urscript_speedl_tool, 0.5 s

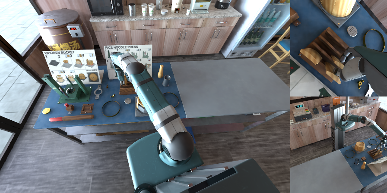R -192 738 709, -5 80 60, 7 60 -80, 12, tips 18 51 120, 23 76 98, 4 79 103. Base. Head -19 56. Camera 835, 0 83 56, 100 0 0

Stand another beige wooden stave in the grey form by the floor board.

speedl(in_tool([0.000, 0.000, 0.000, 0.00, 0.00, 0.00]), a=5)
rq_move(255)
set_thumb([0.006, 0.030, -0.017])
set_index([0.000, 0.000, 0.000])
set_middle([0.000, 0.000, 0.000])
set_base([0.000, 0.000, 0.000])
set_head([0.00, 0.00])
